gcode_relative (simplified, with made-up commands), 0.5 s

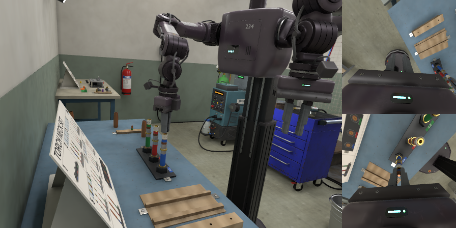R 519 7 176, 0 0 -100, -91 -41 0, 9. L 449 400 286, 0 0 -100, 63 -78 0, 20. Base. Camera 1002 612 434, -62 -74 -25, -78 62 8

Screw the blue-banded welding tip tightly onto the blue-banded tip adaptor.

T1 G91 G1 X-0.2 Y0.4 Z-0.1 A0.2 B-0.2 C-63.6 S0.0
